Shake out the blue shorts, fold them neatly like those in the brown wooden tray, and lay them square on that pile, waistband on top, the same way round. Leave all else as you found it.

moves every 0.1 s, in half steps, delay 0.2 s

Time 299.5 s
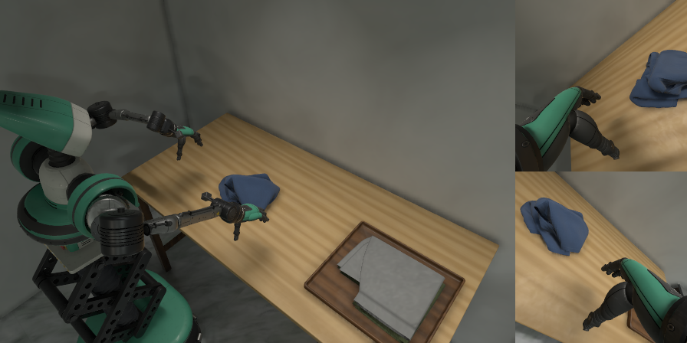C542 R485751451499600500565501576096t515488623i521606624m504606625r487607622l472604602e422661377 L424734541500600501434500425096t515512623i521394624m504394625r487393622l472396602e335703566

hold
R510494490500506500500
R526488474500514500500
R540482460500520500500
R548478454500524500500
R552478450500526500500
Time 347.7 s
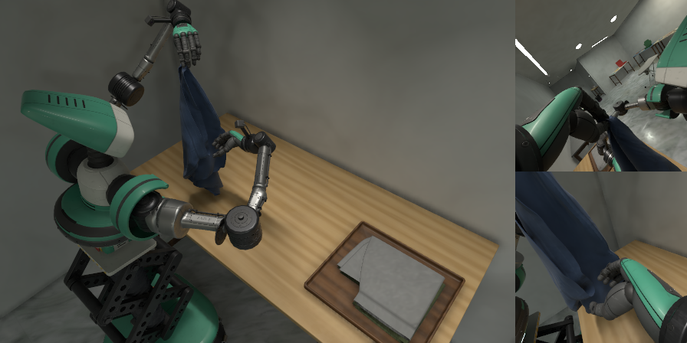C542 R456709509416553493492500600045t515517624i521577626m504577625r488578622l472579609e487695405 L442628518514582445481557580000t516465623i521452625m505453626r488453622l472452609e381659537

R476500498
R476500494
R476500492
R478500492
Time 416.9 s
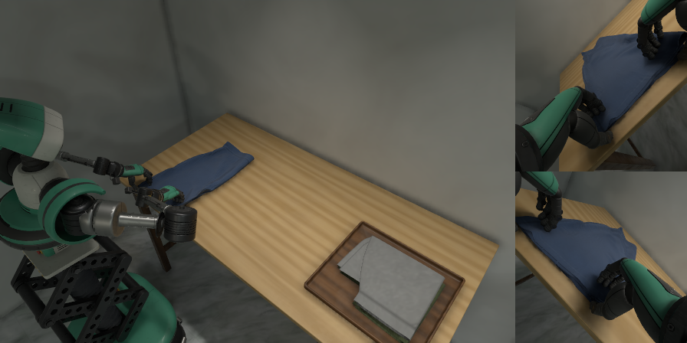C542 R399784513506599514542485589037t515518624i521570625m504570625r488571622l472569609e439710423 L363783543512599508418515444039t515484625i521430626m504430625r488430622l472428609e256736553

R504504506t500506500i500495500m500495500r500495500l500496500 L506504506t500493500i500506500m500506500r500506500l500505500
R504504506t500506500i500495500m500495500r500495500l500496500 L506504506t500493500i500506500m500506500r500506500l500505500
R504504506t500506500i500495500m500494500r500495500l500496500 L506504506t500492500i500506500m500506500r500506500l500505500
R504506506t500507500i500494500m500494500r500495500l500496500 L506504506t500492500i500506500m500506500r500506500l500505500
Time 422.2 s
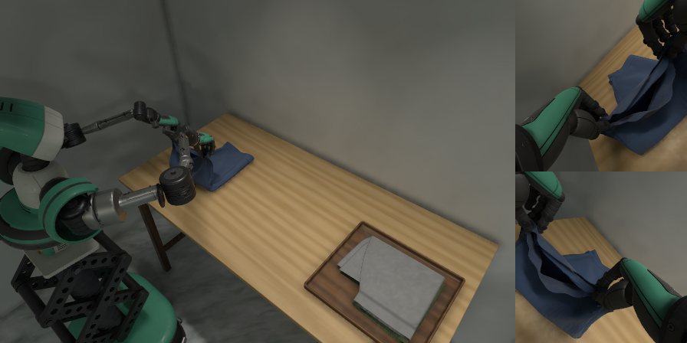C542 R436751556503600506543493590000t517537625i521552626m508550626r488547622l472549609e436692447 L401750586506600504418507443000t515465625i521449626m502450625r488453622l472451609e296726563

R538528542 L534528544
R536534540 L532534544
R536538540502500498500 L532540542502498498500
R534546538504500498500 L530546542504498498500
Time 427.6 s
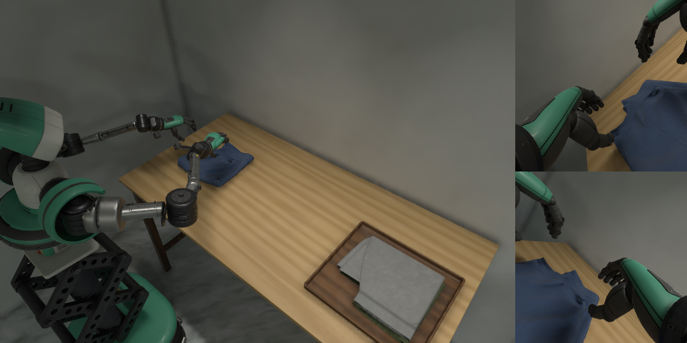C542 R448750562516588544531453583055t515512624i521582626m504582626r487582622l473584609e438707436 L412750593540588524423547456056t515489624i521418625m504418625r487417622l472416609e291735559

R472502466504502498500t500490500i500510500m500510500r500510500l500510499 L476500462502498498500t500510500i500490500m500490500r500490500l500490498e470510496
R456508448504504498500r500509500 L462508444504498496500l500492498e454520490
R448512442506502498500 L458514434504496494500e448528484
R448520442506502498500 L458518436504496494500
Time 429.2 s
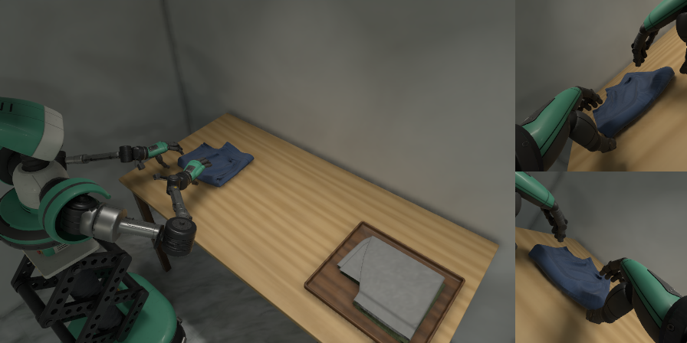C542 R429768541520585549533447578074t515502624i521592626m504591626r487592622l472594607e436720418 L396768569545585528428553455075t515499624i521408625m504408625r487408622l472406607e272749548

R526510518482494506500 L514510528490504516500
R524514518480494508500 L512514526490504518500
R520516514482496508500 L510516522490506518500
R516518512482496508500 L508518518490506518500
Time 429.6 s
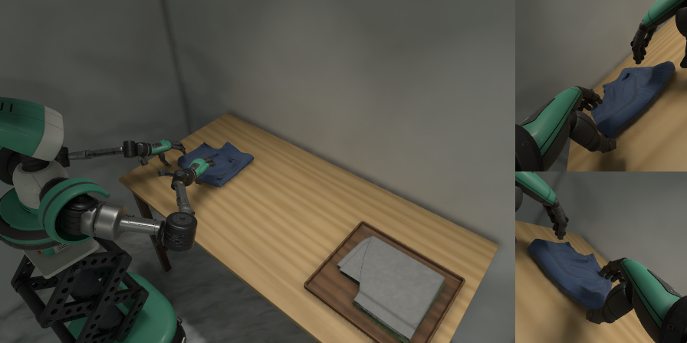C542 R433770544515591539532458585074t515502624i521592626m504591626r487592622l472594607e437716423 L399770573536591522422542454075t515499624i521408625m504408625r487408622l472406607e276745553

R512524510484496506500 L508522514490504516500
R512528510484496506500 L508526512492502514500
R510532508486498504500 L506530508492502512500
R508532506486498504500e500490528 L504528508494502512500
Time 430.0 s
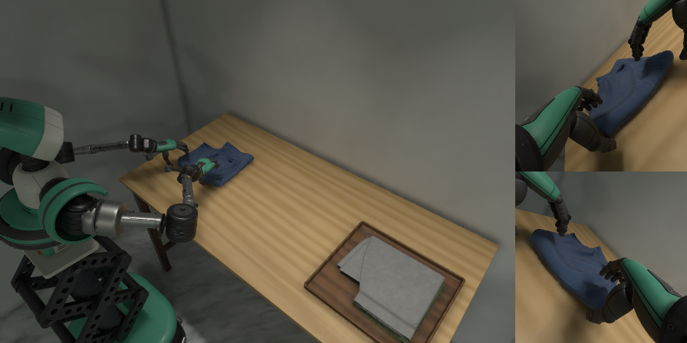C542 R435774545511595530532468589074t515502624i521592626m504591626r487592622l472594607e438714427 L400774576527595515417531455075t515499624i521408625m504408625r487408622l472406607e280742555

R504528504e500494520 L502524504
R502520502 L500520500
R500518500 L498518498
R498514498 L498514500
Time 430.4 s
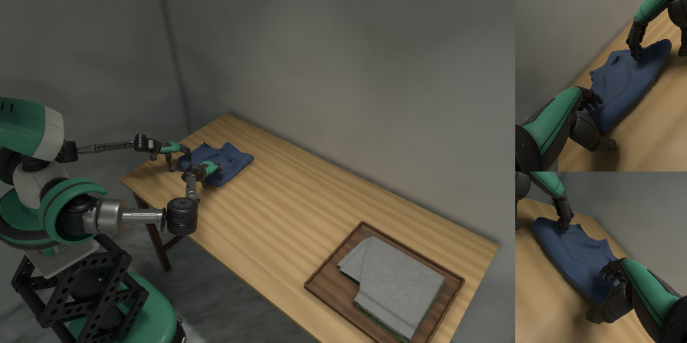C542 R437781546508597523531476592074t515502624i521592626m504591626r487592622l472594607e438713432 L400780577521597512414524455075t515499624i521408625m504408625r487408622l472406607e284742555

L500508500
R500502500
hold
hold
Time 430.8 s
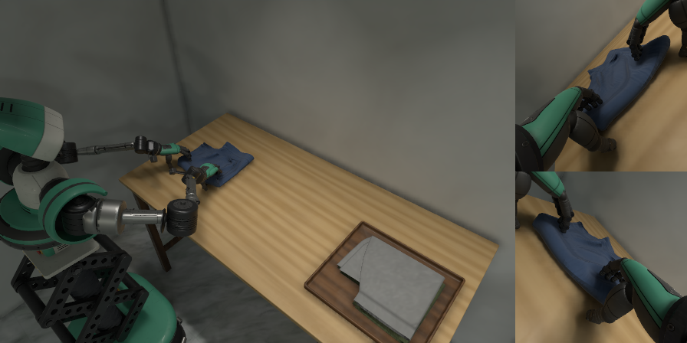C542 R437783546508597523531475592074t515502624i521592626m504591626r487592622l472594607e437714433 L400782577521597512414524455076t515499624i521408625m504408625r487408622l472406607e284743555

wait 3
R500504502 Lt500499500
R500506502 L500506500
R500510502 L500508500
hold
L500508502
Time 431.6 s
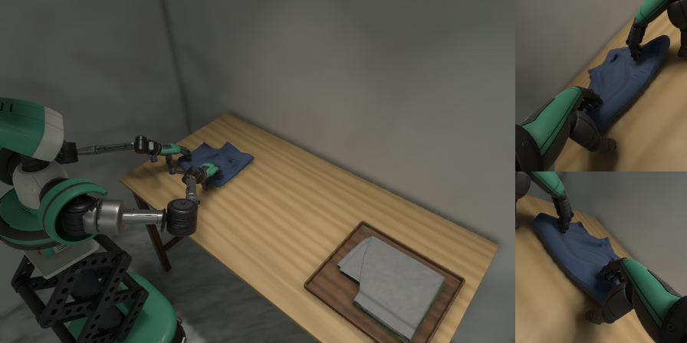C542 R437783546508597523531475592075t515501624i521592626m504591626r487592622l472594607e437714433 L400782577521597512414524455075t515499624i521408625m504408625r487408622l472406607e284743555

R502508500
hold
L500508502500500500500
hold
hold
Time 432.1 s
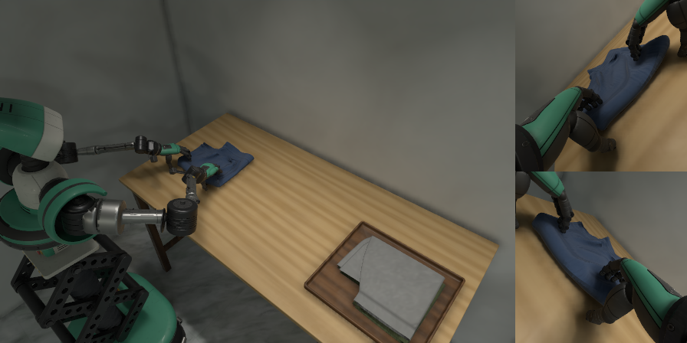C542 R437783546508597523531476592075t515501624i521592626m504591626r487592622l472594607e437714433 L400782577521597512414524455075t515498624i521408625m504408625r487408622l472406607e284743555

R500510500500500500500t500504500i500498500m500497500r500498500l500493502 Lt500496500i500504500m500503500r500502500l500507502
R502510502498500502500t500506500i500496500m500495500r500495500l500491502 L502510502500500500500t500494500i500506500m500505500r500505500l500510502
R502510506496500502500t500506500i500496500l500492501 L504510504498500502500i500506500
R504510508496500502500t500507501i500496500m500495500r500495500l500495500 L506510506498500502500t500493500i500506500m500505500r500505500l500505500
R504508508496500502500t500507501i500496500m500495500r500495500l500496500 L508508506498500504500t500493500i500506500m500505500r500505500l500504500
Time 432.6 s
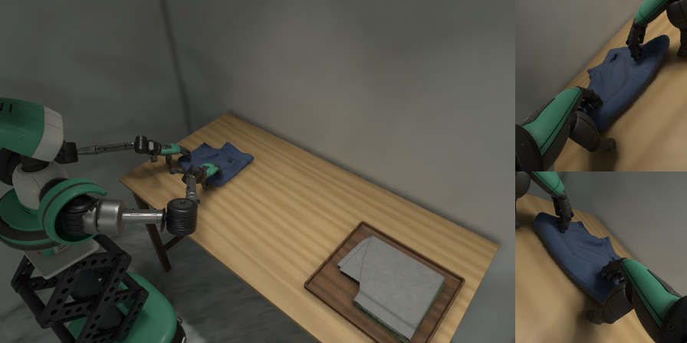C542 R437783546507597521531477592070t515503624i521589626m504588626r487589622l472586609e437713434 L400782577520597511414523455070t515497624i521413625m504412625r487411622l472415609e285742555

R504508506496500502500i500496500m500495500r500495500l500495500 L506508504498500504500t500493500i500506500m500505500r500505500l500504500
R504510508496500502500t500504500i500496500m500495500r500495500l500495500 L508508504498500504500t500493501i500505501m500505500r500505500l500504500
R504508506494500500500i500495500m500495500r500495500l500495500 L506506504498500504500t501493501i500505501m500505500r500505500l500504500
R504508506494500500500t501504500i500495500m500495500r500495500l500495500 L506508504498500504500i500505500m500505500r500505500l500504500
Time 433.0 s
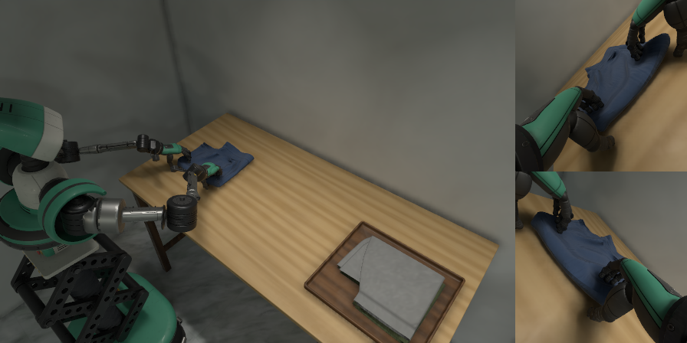C542 R437784547506598518531481593061t514507625i521584626m504582626r487583622l472580609e437712437 L401783577517598509413519454059t515492624i521420625m504417625r487417622l472420609e287742555

R502508506t500505500i500495500m500494500r500495500l500495500 L506508504i500506500m500505500r500505500l500504500
R502506506t500505500i500495500m500494500r500495500l500495500 L506506504t500496500i500507500m500505500r500505500l500504500
R502506506t500505500i500495500m500494500r500495500l500495500 L504508504i500506500m500505500r500505500l500505500
R504506506t500506500i500495500m500494500r500495500l500495500 L504508504t500495500i500507500m500505500r500505500l500505500
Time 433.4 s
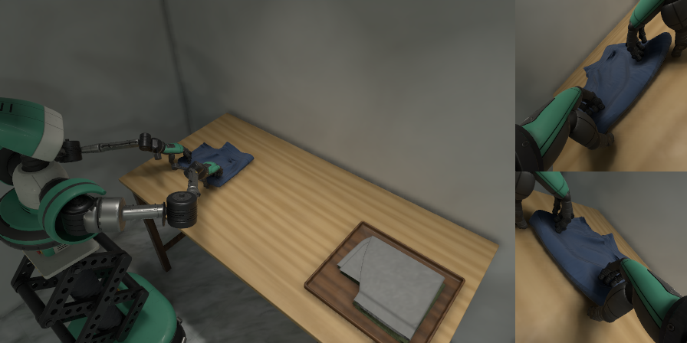C542 R437784549505599515532484594054t515508624i521578626m504576626r487577622l472574609e437712439 L402783578514599508413516454049t515489625i521426626m504423626r487423622l472425609e289741556

R502506506t500506500i500494500m500494500r500494500l500495500 L504508504t500495500i500508500m500506500r500506500l500505500
R502508504t500506500i500494500m500494500r500494500l500495500 L506508504t500494500i500508500m500506500r500506500l500505500
R502508504t500506500i500494500m500493499r500494500l500495500 Lt500493500i500509499m500506500r500506500l500505500
R502508504t500506500i500494500m500493499r500494500l500495500 L504508502t500493500i500510499m500506500r500506500l500506500
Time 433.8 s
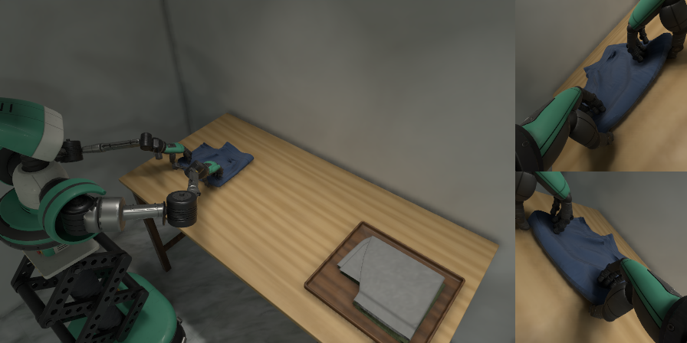C542 R438784550505599515531484594041t515514624i521572626m504570626r487570622l472567609e437712440 L403783579515599508413517454040t515485625i521432626m504429626r487430622l472431609e290741555

R502508504t500506500i500494500m500494500r500494500l500495500 L504508502t500493500i500509499m500506500r500506500l500506500
R502508504t500506500i500494500m500494500r500494500l500495500 L504508502t500493500m499506500r500506500l500506500
R502510504t500507500i500493500m500494500r500494500l500495500 L504510502t500492500i500503499m499506500r500506500l501506500
R502510504t500507500i500493500m500494500r500494499l500495500 L502510502t500492499m500507499r500506500l501506500
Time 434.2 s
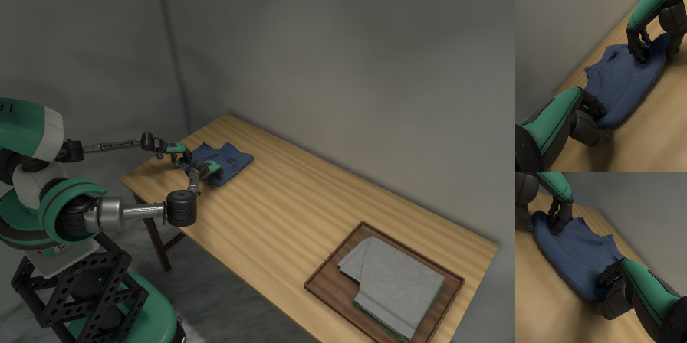C542 R438785551505599515531484593030t515520625i521565626m504564626r487563622l472561609e436712441 L404783579515599508413517454027t515479625i521439627m504435626r487437622l472439609e291741555

R502510504t500507499i500492499m500494499r500493499l501494500 L502510502t500495499m500507499r500506500l500506500
Rt500508499i500492499m500493499r500494499l501494500 L504510504t499494499i500503499m500502499r500505500l500502500
R502512502t500508499i500492499m500494499r500494500l500494500 L504510504498500502500t500481495i499510497m500505497
R502512502i500493499m501494500r500494500 L504510504t502469489i499516494m501508496
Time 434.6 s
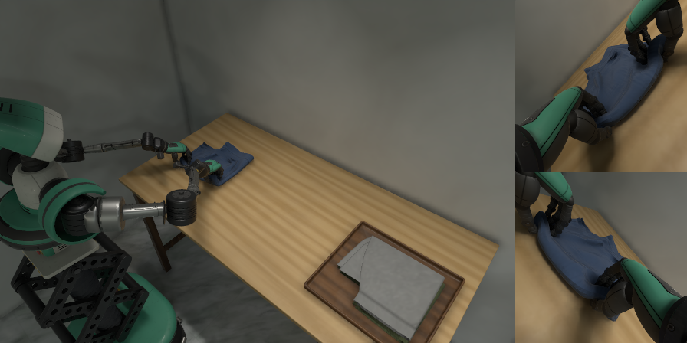C542 R438784552506599516531483593020t515524625i521559626m504559626r487558622l472555609e436712442 L405783579515598508413517454021t516476625i521440626m504439626r487444622l472445610e292741555

R502512502t499502500i500493499m501500500r500494500 L504510504t503463484i499519492m501510496
R502512502i500493499r501494499 Li499518492
R502512502t499510498m500497499 Li498519492m500508497r500502499l500501500
Rt501525493i498488495m500493498r501495498 L500510504t502471486i498520492m500509497l500502500
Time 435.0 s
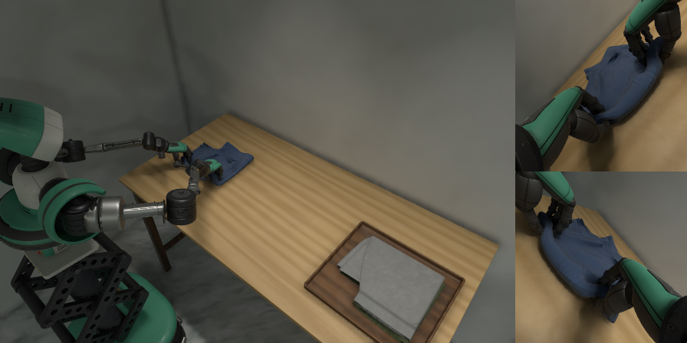C542 R439784553506599516531483593013t516526625i521553626m504555625r487552623l472549609e436712443 L406783580515599508413517454005t518464623i522444625m505443624r487447622l473445610e293741555

Rt503537486i498482492m500490496r501494497 Lt502471486i501521491r500503500
Rt503539483i498479490m501490495r501494497 Lt502470486i500522491m500510496r501503500l500502500
Rt503537483m501490495 Lt501469485r501504500l500502500
Ri499478489m501489495 Lm501510496l500502500
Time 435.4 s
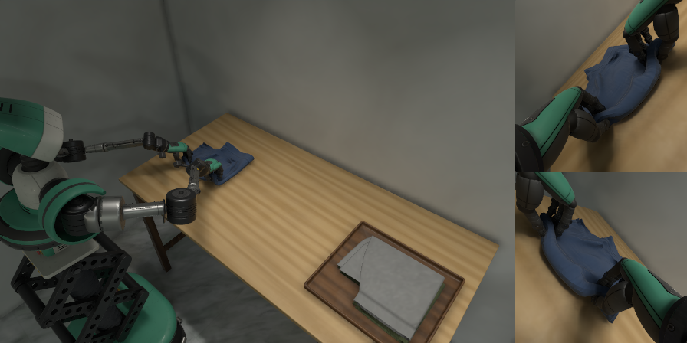C542 R439784553506599516531483594005t517531624i519551626m504551625r487549622l472549609e436712443 L407783580516599507413517454004t518464623i521445625m504444625r487448622l472447610e293741555

Rt503537482i498477489 Lt503468485i500523490m502510496l500502500
R504510498 Lr500503499
R504504498t502538482m500488495 L498504504t502467484m500511495l500502500
R504494498 L498496504t502466484i498523490m500511495r500504499
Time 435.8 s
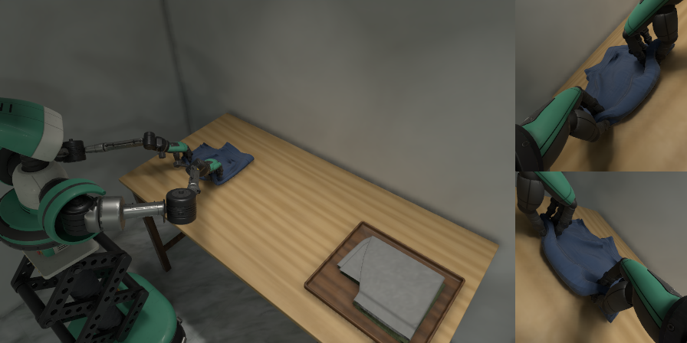C542 R439784553506599516531483594004t518532624i522551626m505551625r487549622l472549609e436712443 L407782580516598508413517454004t518464623i521445626m505445625r487449623l472449610e293741555

R504484498 L500486506
R504476500t502539482m500488494 L502476508t502466483i498524489m501511495
R504468502i496477489 L504470508t502465483m500512495
R504462504502500500500 L504466506i498525489
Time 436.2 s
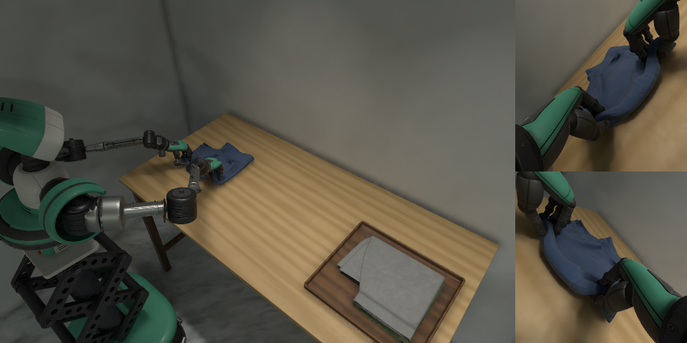C542 R439781553505599515531484594003t517532624i522551626m503550625r488547621l472549609e436711442 L407780581515599507413516454003t518463624i521445627m504446625r487451623l472451610e294740556

R506460504t503540481m503489494 L506460506502500500500
R508458506m503488494 L506456508i498526488m502512494
R508452510 L508454510t502464482
R508450512e500470508 L510450512
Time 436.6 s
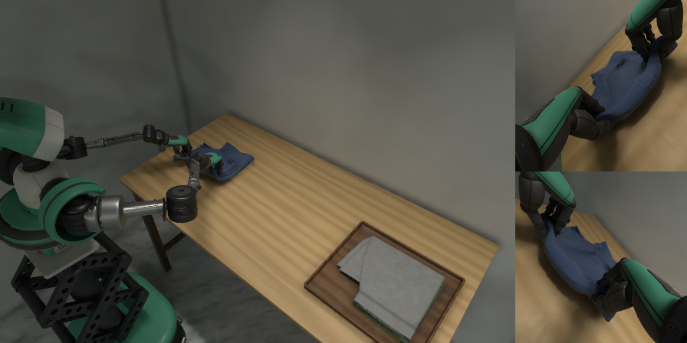C542 R441774554505599516531483593003t518532625i522550626m506550626r488547621l472549609e437707442 L408772582515599508413517454002t518464624i521445627m502447626r487451623l472451610e295737557

R510444514 L512446514
R514442514 L514442516
R514442514 L512444516
R512440516 L512440514
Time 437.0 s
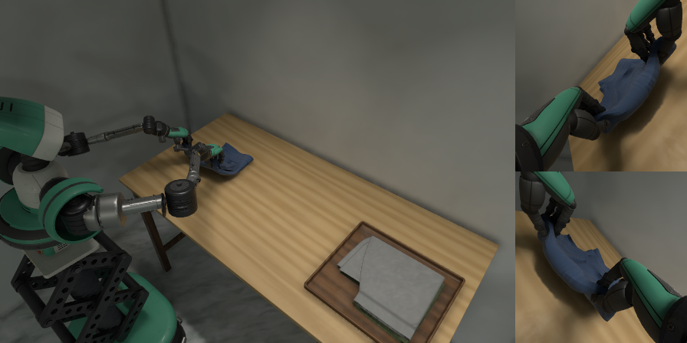C542 R442764557505599516532483593003t519531625i522550626m507549626r488547621l472549609e437703443 L410763585515599508413517454002t518463624i522445627m501447626r487451623l472451610e298734558

R512440514498500500500 L512440514
R512438514 L512438514500500502500
R512436514 L512436516
R512434514e496470514 L514434514
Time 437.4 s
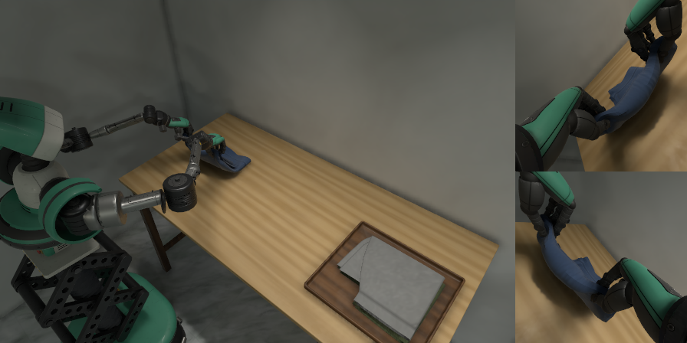C542 R446751560505599515532484594003t519531625i522550626m507549626r488547621l472549609e436698445 L413750588514599508413516454002t518463624i522445627m501447626r487451623l472451610e303728560

R512432514498500502500 L512432514e524460508
R510434514 L512434512e524458508
R508434510 L508434512500500502500
R504442506 L506442506
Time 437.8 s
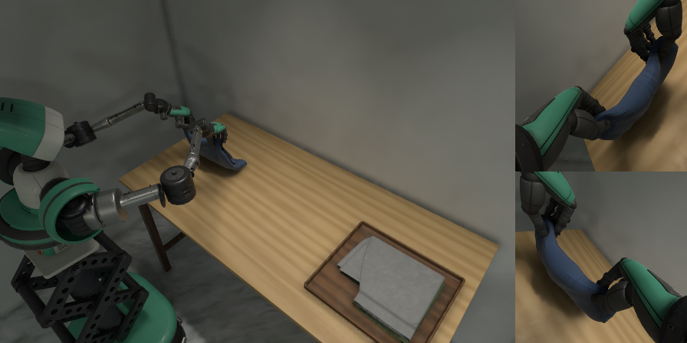C542 R448740563504599514532485594003t519531625i522550626m507549626r488546621l472549609e436693447 L415739591514599508413516454002t518463624i522445627m501447626r487451623l472451610e307723561

R504444502 L504444502
R500448500498500500500 L500450498500500500500
R498452496 L496452498
R496452496 L496452496
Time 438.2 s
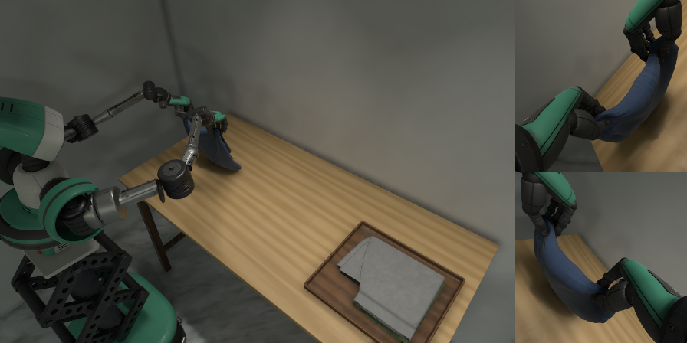C542 R449727564504599514532485594003t519531625i522550626m507549626r488546621l472549609e434688450 L417726592513599507412515454002t518464624i522445627m501447626r487451623l472451610e312714562

R494454494 L494456494498500502500
R492458492 L494456492
R490460490498500500500 L492458490
R490460486 L490460486
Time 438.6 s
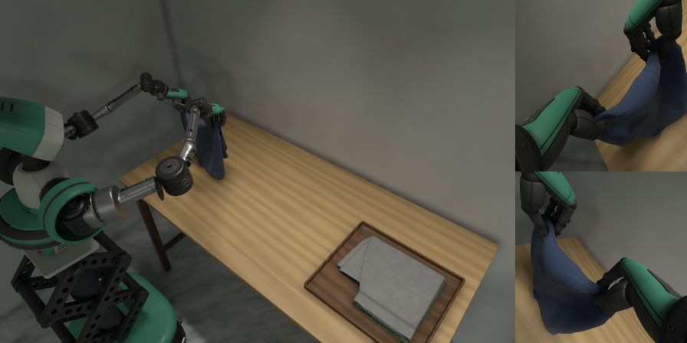C542 R448719563504599514532486594003t519531625i522550626m507549626r488546621l472549609e434686450 L416718591512599506412514454002t518464624i522445627m501447626r487451623l472451610e313711562

R486464484e500480490 L488466484
R486466482e500478486 L486468482500500502500
R488478486 L488476486
hold
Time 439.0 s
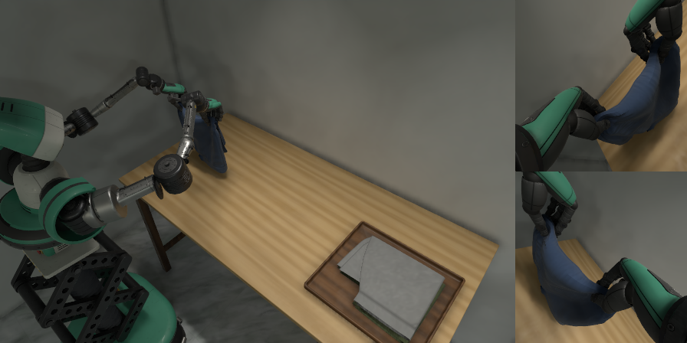C542 R446712561504599513532487594003t518531625i522550626m507549626r488546621l472549609e434683448 L414711588512599507412514454002t518464624i522445627m501447626r487451623l472451610e313708563

hold
hold
hold
R500496500
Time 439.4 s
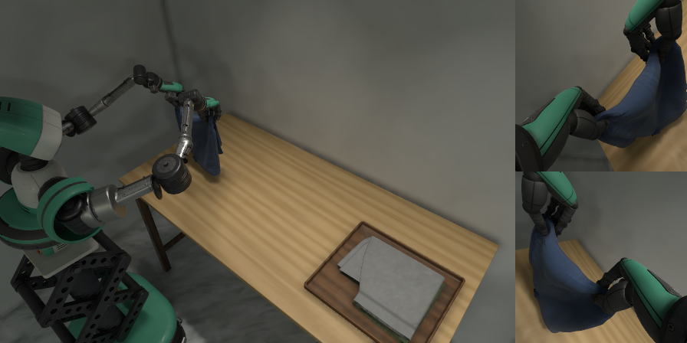C542 R445710560504599513532487594003t519531625i522550626m507549626r488546621l472549609e434681447 L413709587511599506412513454002t518464624i522445627m501447626r487451623l472451610e312706562

hold
R498496498 L498496498
L498496498
hold
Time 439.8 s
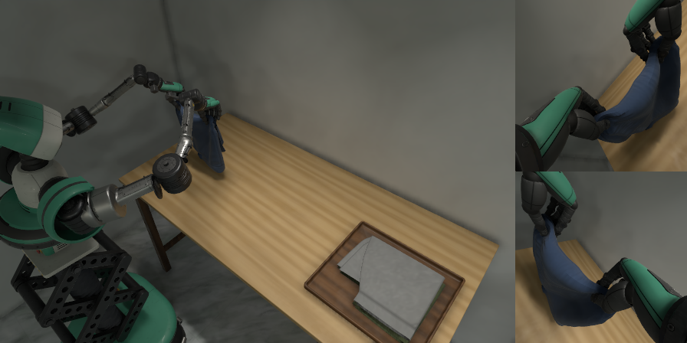C542 R445710560504599513532487594003t519531625i522550626m507549626r488546621l472549609e434681447 L413709587511599506412513454002t518464624i522445627m501447626r487451623l472451610e313706563

hold
hold
hold
hold
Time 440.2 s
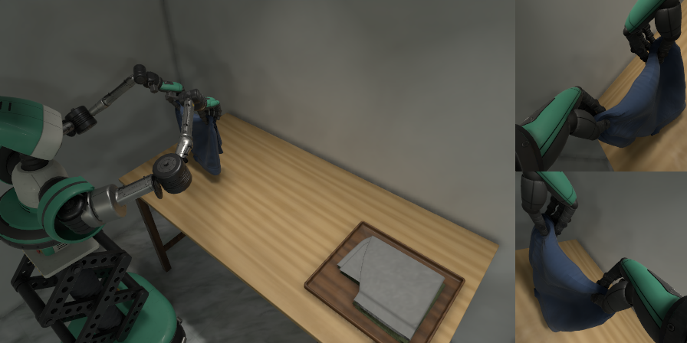C542 R445710560504599513532487594003t519531625i522550626m507549626r488546621l472549609e434681447 L412709587511599506412513454002t518464624i522445627m501447626r487451623l472451610e312706563

hold
hold
hold
hold
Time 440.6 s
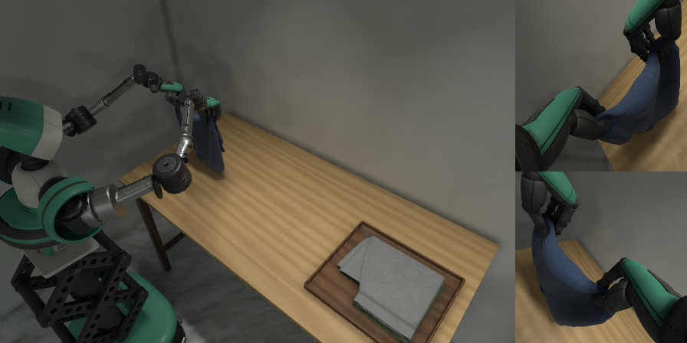C542 R445710560504599513532487594003t519531625i522550626m507549626r488546621l472549609e434681447 L412709587511599506412513454002t518464624i522445627m501447626r487451623l472451610e312706563

hold
hold
hold
hold
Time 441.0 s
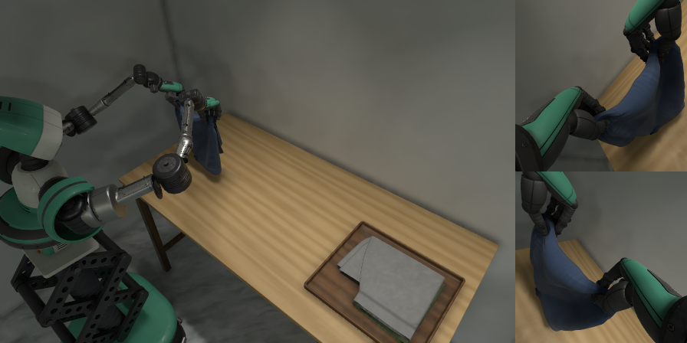C542 R445710560504599513532487594003t519531625i522550626m507549626r488546621l472549609e434681447 L412709587511599506412513454002t518464624i522445627m501447626r487451623l472451610e312706563

hold
hold
hold
hold
